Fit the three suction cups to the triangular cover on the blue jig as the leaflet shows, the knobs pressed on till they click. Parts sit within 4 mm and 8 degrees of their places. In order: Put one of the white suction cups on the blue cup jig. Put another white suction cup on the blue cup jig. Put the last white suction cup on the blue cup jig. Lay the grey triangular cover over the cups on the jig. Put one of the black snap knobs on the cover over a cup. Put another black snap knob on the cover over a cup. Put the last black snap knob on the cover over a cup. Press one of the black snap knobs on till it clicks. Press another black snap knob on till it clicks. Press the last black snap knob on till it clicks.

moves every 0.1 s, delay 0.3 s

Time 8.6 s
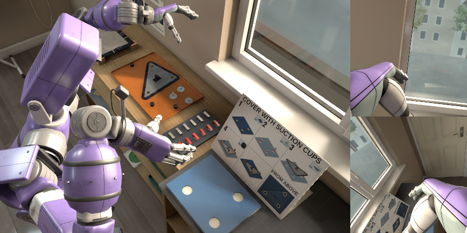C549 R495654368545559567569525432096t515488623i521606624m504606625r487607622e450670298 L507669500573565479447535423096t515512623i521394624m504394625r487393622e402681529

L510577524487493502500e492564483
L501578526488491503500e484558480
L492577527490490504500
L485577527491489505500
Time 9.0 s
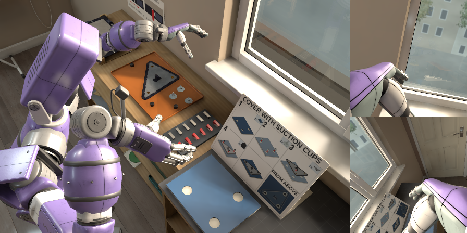C549 R495654368545559567569525432096t515488623i521606624m504606625r487607622e450670298 L517696508574561472449524418096t515512623i521394624m504394625r487393622e408708526

L479574526493489506500
L475565523495490506500
L473558520497491506500
L475547516498492505500
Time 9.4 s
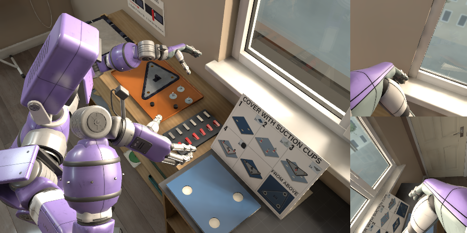C549 R495654368545559567569525432096t515488623i521606624m504606625r487607622e451670298 L512728519574562474460509409096t515512623i521394624m504394625r487393622e399731516

L478538512498493505500
L482528509498495504500
L489516505499497502500
L495508502
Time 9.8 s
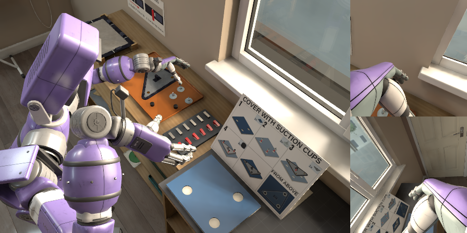C549 R495654368545559567569525432096t515488623i521606624m504606625r487607622e450670298 L501752527572566480472502404096t515512623i521394624m504394625r487393622e388741507

hold
hold
hold
Li499500500m500513500r500505501
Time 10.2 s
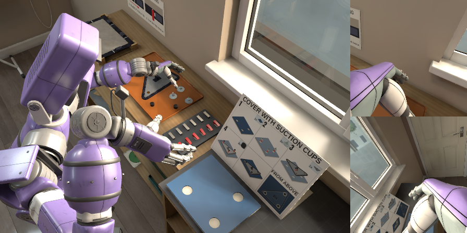C549 R495654368545559567569525432096t515488623i521606624m504606625r487607622e451670298 L497758529571568482475500403096t515512623i521394624m504394625r487393622e384744504

Li496500500m500539491r500528499
Li495500500m501557468r501560478
Li495500500m502547453r502559452
Lm502524459r504535447
Lr502508469
Lr500501490
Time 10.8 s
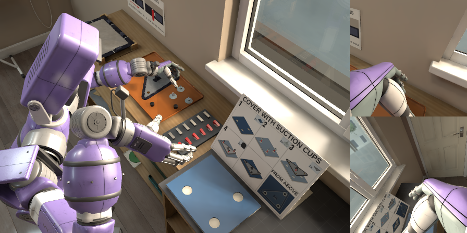C549 R495654368545559567569525432096t515488623i521606624m504606625r487607622e451670298 L497758529571568482475500403078t515512623i517395624m505444606r486440612e384744504

Lr500500496
hold
hold
hold
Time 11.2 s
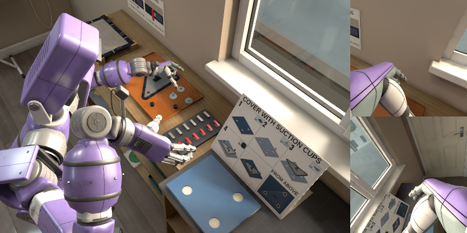C549 R495654368545559567569525432096t515488623i521606624m504606625r487607622e451670298 L497758529571568482475500403072t515512623i515395624m506457575r490460569e384744504

L499503500t500499500i500504501
L499506500t500494502i500512502
L498509500t500489501i500517501
L498510501t500485501i500514501
L498513501t500488500i500511500
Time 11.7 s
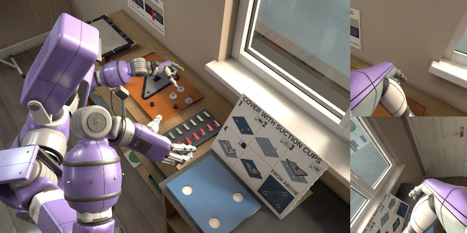C549 R495654368545559567569525432096t515488623i521606624m504606625r487607622e451670298 L497758529571568482475500403071t515512623i515396624m506457575r490460566e384744504

L498515501t500490500i500512500
L498517500t500488500i500511500
L498519500t500488500i500511500
L499519500t500490500i500511500e498504495
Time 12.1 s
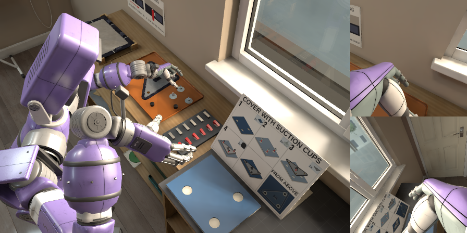C549 R495654368545559567569525432096t515488623i521606624m504606625r487607622e451670298 L496762529571568482475500403047t515497625i515413626m506457575r490460566e383745502

L500517500t500491500i500506500e500503496
L501515500t500491500i500505500e501504495
L502513499t500497499i500507499e503504495
L503511499t501482496i503522494m500500497r500500498
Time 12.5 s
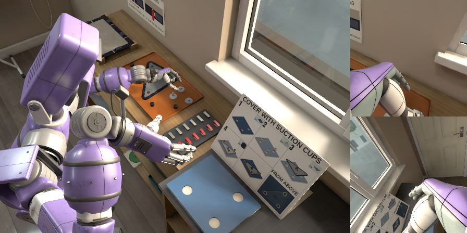C549 R495654368545559567569525432096t515488623i521606624m504606625r487607622e451670298 L496770529571568482475500403027t515484625i515427626m506457574r490460566e382747499

L503509500t500497500i500500499m500499500r500501500
L502507500t501490498i501505498m500500499r500500499
L501505499t499505502i498488503m500500502r500500501
Lm500500501
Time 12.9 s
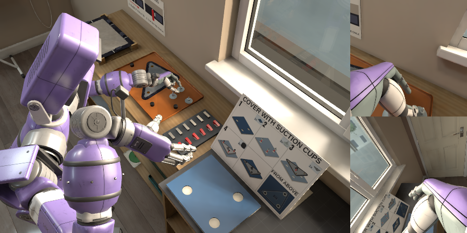C549 R495654368545559567569525432096t515488623i521606624m504606625r487607622e450670298 L497775529571568482475500403013t515475624i516438624m506457574r490460566e383749498

L500501500
hold
Lt500501500
L501501500
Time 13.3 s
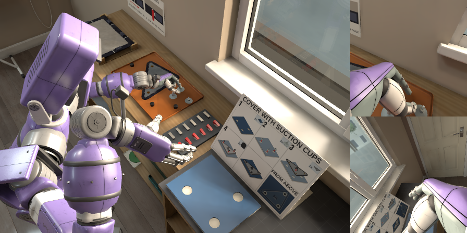C549 R495654368545559567569525432096t515488623i521606624m504606625r487607622e450670298 L497778529571568482475500403011t515472624i515435625m506456574r490460566e383750497

L504505499
L508510497
L513515495
L517520494
L518521494
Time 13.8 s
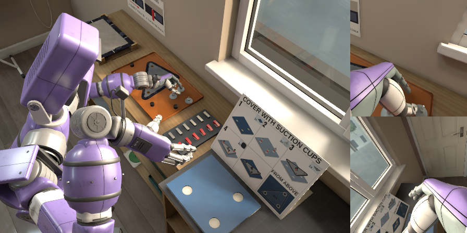C549 R495654368545559567569525432096t515488623i521606624m504606625r487607622e450670298 L498779529571568482475500403015t515474625i515433625m506456575r490460566e384750496

L517520494
L513515495
L510510497
hold
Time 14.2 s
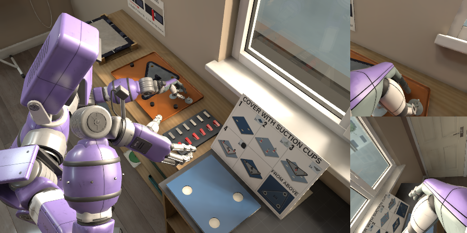C549 R495654368545559567569525432096t515488623i521606624m504606625r487607622e450670298 L504786527571568482475500403015t515474625i515433625m506456575r490460566e391754493

L501502500
hold
Lt500494500i500505500
hold
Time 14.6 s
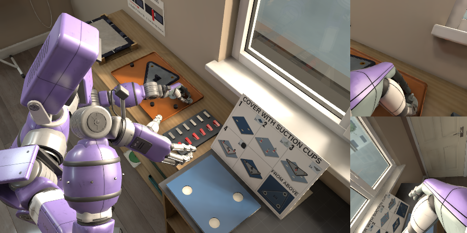C549 R495654368545559567569525432096t515488623i521606624m504606625r487607622e450670298 L509791525571568482475500403015t515474625i515433625m506456575r490460566e396756490

Lt500494500i500505500
Lt500495500i501505500
Lt500495500i501505500
Lt500495500i501506500
Lt500494500i500503500
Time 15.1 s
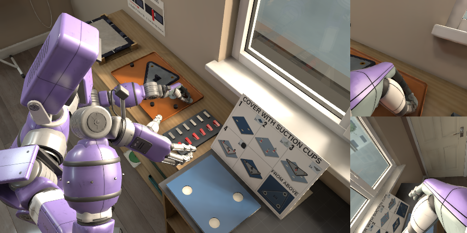C549 R495654368545559567569525432096t515488623i521606624m504606625r487607622e450670298 L509791526571568482475500403007t515469625i515437626m506456575r490460566e395756490

Lt500494498i501506498m500500499
Lt501488496i502512496m500500497r500500498
Lt501483493i503518493r500500497
Lt500487495i501513495m500500497
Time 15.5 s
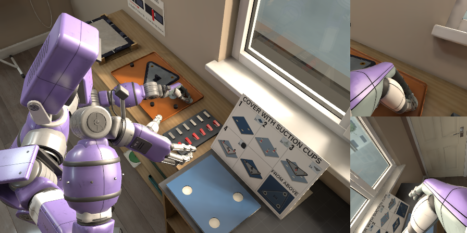C549 R495654368545559567569525432096t515488623i521606624m504606625r487607622e450670298 L509791526571568482475500403003t516466625i516440626m506456575r490460566e395756490

Lt500490496i501511496m500500497r500500497
Lt500492497i501509497m500500497r500500497
Lt501489497i502510497m500500497
L500501500500500501500t501487496i502511496m500500497r500500497
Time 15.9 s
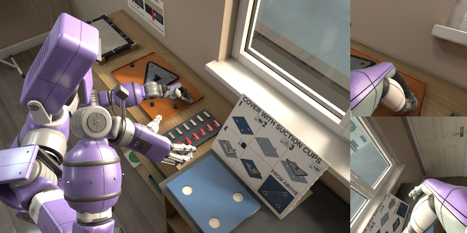C549 R495654368545559567569525432096t515488623i521606624m504606625r487607622e450670298 L509791526571568482475500403001t516465624i516441626m507456572r490460563e395756490

Lt501485495i502513495m500500497
Lt501484494i502515494m500500497r500499497
L500496499t501482494i503517494m500500497
L500487499m500500497r500499498e498497506
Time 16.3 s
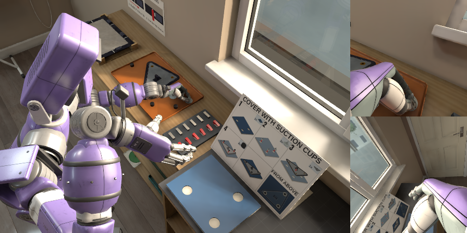C549 R495654368545559567569525432096t515488623i521606624m504606625r487607622e450670298 L508791526571568482475500403002t516466624i516441626m507456568r490460560e395756490

L502476492500502500500t501485495i502514495r500499498e497495509
L503470481500504500500t501491497i500509496m500499498e496495508
L505471467500507500500t502493498i500508497m500499499r500498499e497497504
L506477455500510500500r500499500e499499501
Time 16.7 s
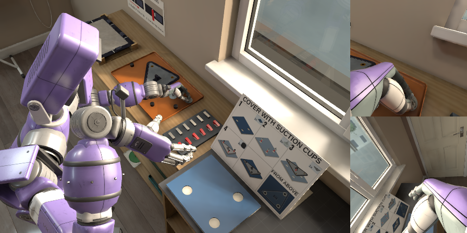C549 R495654368545559567569525432096t515488623i521606624m504606625r487607622e451670298 L508788525571568482475500403001t515465624i517441626m507456564r490459557e395755491

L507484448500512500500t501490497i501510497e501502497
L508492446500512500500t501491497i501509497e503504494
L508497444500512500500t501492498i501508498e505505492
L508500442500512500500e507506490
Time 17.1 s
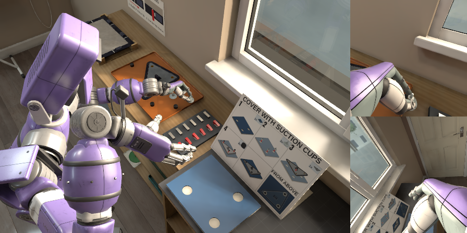C549 R495654368545559567569525432096t515488623i521606624m504606625r487607622e451670298 L510777512569568475466500406002t515465624i516441625m507455563r490457556e394754493

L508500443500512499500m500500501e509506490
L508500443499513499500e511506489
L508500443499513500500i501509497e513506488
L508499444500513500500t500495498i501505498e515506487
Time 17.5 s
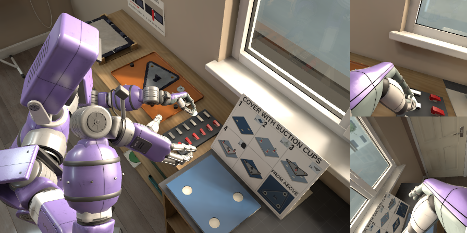C549 R495654368545559567569525432096t515488623i521606624m504606625r487607622e451670298 L514775489564569465451500413002t515465624i516441626m507455563r490457556e396756489

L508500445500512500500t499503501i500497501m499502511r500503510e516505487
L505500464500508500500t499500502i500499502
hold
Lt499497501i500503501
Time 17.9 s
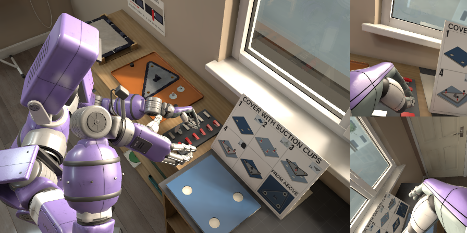C549 R495654368545559567569525432096t515488623i521606624m504606625r487607622e451670298 L517775465557568454437500423000t516459623i517448624m507455563r490457556e402759484

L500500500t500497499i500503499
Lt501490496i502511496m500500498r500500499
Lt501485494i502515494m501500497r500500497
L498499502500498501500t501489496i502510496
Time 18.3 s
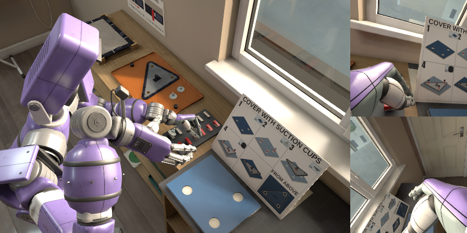C549 R495654368545559567569525432096t515488623i521606624m504606625r487607622e451670298 L518775456553568450431500427000t515460625i517446626m506457574r490460566e404760482

L494498503501495502500t500502499i500498499m501500500r500500499
L490497504501492504500t500514500i499486500m500500502r500500502
L487497505501489506500t500517500i498483500m499500503r500500503
L484496507502486507500i498486501
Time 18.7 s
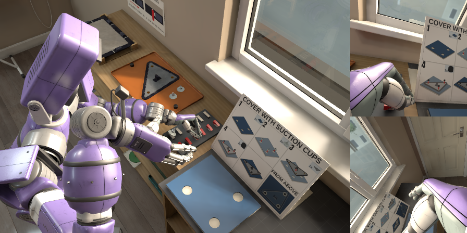C549 R495654368545559567569525432096t515488623i521606624m504606625r487607622e451670298 L518775456553568450432500427000t515458624i517448625m506457572r490460563e404760482

L481496508501483508500t500507500
L481496508501483509500
L481496508500483509500
L481497509500483509500e506503484
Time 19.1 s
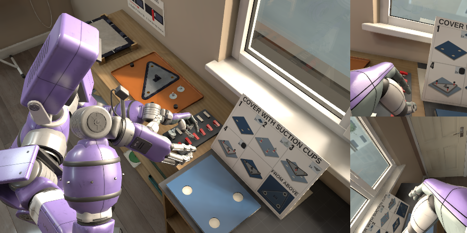C549 R495654368545559567569525432096t515488623i521606624m504606625r487607622e451670298 L513774458555573460444497417013t515473624i515433625m506457574r490460566e403762476

L481498509499482509500e508502490
L482498509499482509500e510500495
L482499509498483509500e511499497
L481500509498483509500t500499501e510500494
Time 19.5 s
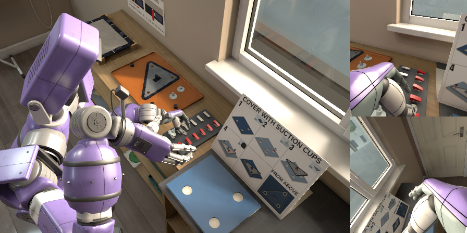C549 R495654368545559567569525432096t515488623i521606624m504606625r487607622e451670298 L504772462554580473467491406016t515475624i515431626m506457575r490460566e404764468

L481501509497483509500e509501490
L482500509497483508500t500499500e509501488
L482501510496482508500e508501482
L484502509496484507500e505503469
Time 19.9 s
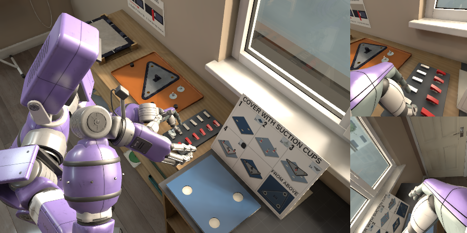C549 R495654368545559567569525432096t515488623i521606624m504606625r487607622e451670298 L496772467549586484493486401016t515475624i515431626m506457575r490460566e407764466

L486502507496487506500e504502458
L489502505497490505500e503501462
L492501504499493504500e503499475
L495501502500496502500e502499487
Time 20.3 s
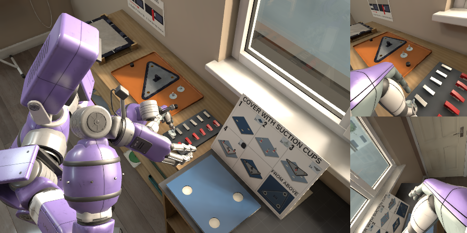C549 R495654368545559567569525432096t515488623i521606624m504606625r487607622e450670298 L489772471543590490518481404015t515474624i515431626m506457575r490460566e410765458

hold
hold
L501500500500500500500
hold
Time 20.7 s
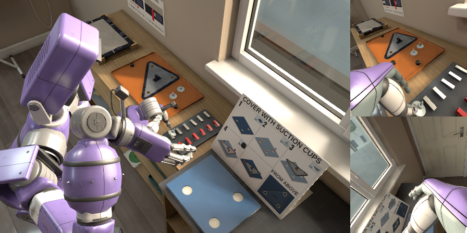C549 R495654368545559567569525432096t515488623i521606624m504606625r487607622e451670298 L485773472539592491530479407015t515474624i515431626m506457575r490460566e411765446

L501503500
L503508500e498500504
L506514499e498501510
L507519499e497501509
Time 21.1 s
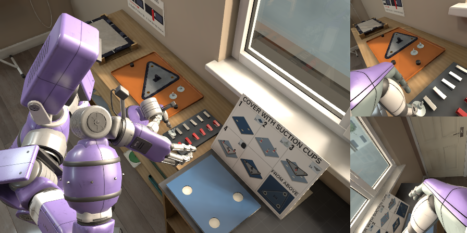C549 R495654368545559567569525432096t515488623i521606624m504606625r487607622e451670298 L485773472539592492530479407015t515474624i515431626m506457575r490460566e411765446

L508521499499500501500e497500503
L508519498e499500504
L506516498e499500508
L504512499e498501510
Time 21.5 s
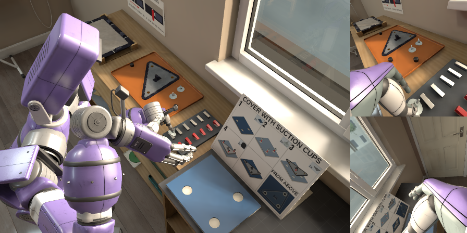C549 R495654368545559567569525432096t515488623i521606624m504606625r487607622e451670298 L487780472538592492530479407015t515474624i515431626m506457575r490460566e410766449

L503506500e499500507
hold
hold
Li500501500
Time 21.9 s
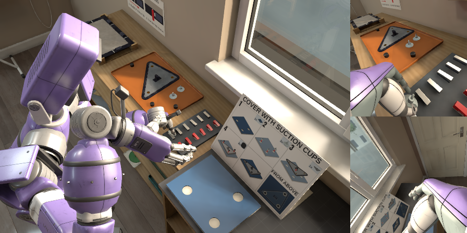C549 R495654368545559567569525432096t515488623i521606624m504606625r487607622e451670298 L490786471538592491530478407015t515474624i515431626m506457575r490460566e410766451

Lt500496500i500505500
hold
Li500506500
Lt500496500i500506500
Li501506500
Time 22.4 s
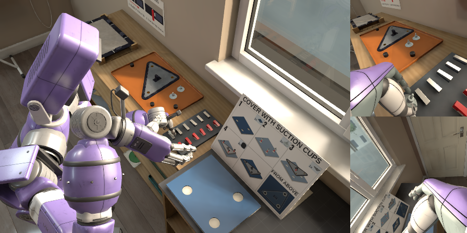C549 R495654368545559567569525432096t515488623i521606624m504606625r487607622e450670298 L490786471538592491530478407012t515472624i515434626m506457575r490460566e410766452

Lt500497500i501506500
Lt500496500i501506500
Lt500501500i501506500
Lt500496499i501506498m500500499
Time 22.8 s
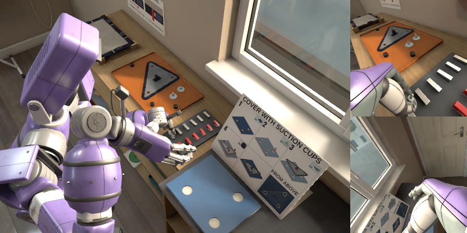C549 R495654368545559567569525432096t515488623i521606624m504606625r487607622e450670298 L490786471538592491530478407005t515469624i516440626m506457575r490460566e410766452

Lt501489497i502512495m501500497r500500498
Lt501486496r500500497
Lt501490497i501506497m500500497
Lt500492498m500500497r500500497
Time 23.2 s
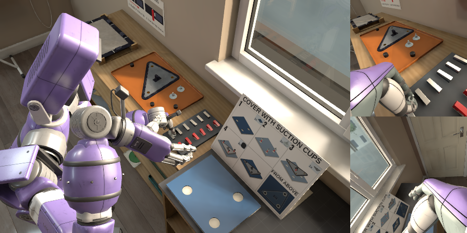C549 R495654368545559567569525432096t515488623i521606624m504606625r487607622e450670298 L490786471538592491530478407004t515470625i517444626m506457574r490460566e410766452

Lt501493498i501508497m500500497r500500497
Lm500500497
Lm500500497r500500497
hold
